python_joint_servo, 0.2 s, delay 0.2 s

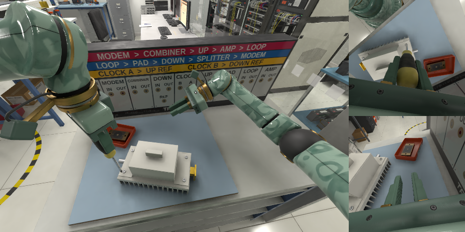R joints 64 26 -47 71 -98 90 86, 566 -56 128, -9 88 -46, 100 10 -1, 20. L joints 111 38 -83 124 146 -119 -99, 370 127 222, -1 0 -100, 72 69 0, 29. Torso joints 304. Base. Head -7 44. Camera 161 -10 493, 71 -9 -70, -12 -99 0
right.servo_j([1.116, 0.453, -0.814, 1.246, -1.704, 1.564, 1.498])
right.gripper.move(0.020)
left.servo_j([1.931, 0.662, -1.453, 2.165, 2.556, -2.071, -1.719])
left.gripper.move(0.029)
torso.move(0.304)
base.move(0.000, 0.000, 0.000)
head.move(-0.124, 0.770)

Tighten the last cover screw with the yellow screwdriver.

left.servo_j([1.923, 0.644, -1.452, 2.148, 2.548, -2.070, -1.724])
left.gripper.move(0.000)
